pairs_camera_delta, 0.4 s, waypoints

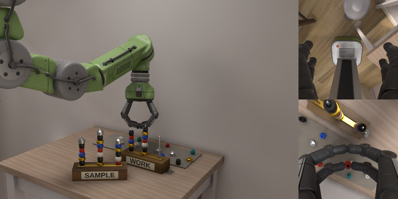R -33 93 1073, -2 100 9, -100 -2 -2, 0, tips 18 -8 130, 18 5 130, -18 12 131, -18 -14 130. L -569 5 1063, -3 97 23, 98 -1 18, 126, tips 18 74 147, 18 -74 147, -18 -74 147, -18 74 147. Base. Camera 1253, 3 -97 -23

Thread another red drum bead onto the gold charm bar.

R: position x=+45 y=-35 z=-72 rotation rx=+0.5 ry=-30.1 rz=-7.2 thumb thumb_x=+0 thumb_y=+2 thumb_z=-1 index index_x=+0 index_y=-2 index_z=-2 middle middle_x=+0 middle_y=-3 middle_z=-2 ring ring_x=+0 ring_y=+3 ring_z=-1 | L: position x=+0 y=+0 z=-1 rotation rx=+0.1 ry=+0.0 rz=+0.0 | base forward=+0 left=+0 turn_left=+0.0
